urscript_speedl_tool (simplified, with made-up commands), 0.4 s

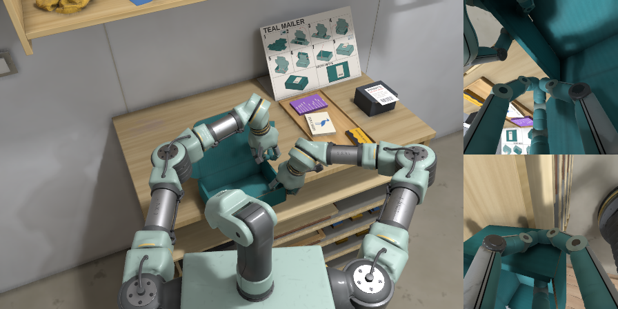R 108 1030 932, -23 93 30, -25 25 -94, 4, tips 0 -10 143, 6 -2 143, -12 7 144. L 70 950 1005, 19 96 22, -92 25 -30, 0, tips 0 6 145, 6 -6 146, -7 -6 147. Base. Camera 1061, -4 68 73, 100 5 0

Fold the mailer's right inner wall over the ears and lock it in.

right: speedl(in_tool([0.001, 0.001, 0.002, 0.00, 0.00, 0.00]), a=5)
right: rq_move(245)
right: set_thumb([0.000, 0.000, 0.000])
right: set_index([0.000, 0.000, 0.000])
right: set_middle([0.000, 0.000, 0.000])
left: speedl(in_tool([0.002, 0.005, -0.003, 0.00, 0.00, 0.00]), a=5)
left: rq_move(255)
left: set_thumb([0.000, 0.000, 0.000])
left: set_index([0.000, 0.000, 0.000])
left: set_middle([0.000, 0.000, 0.000])
set_base([0.000, 0.000, 0.000])
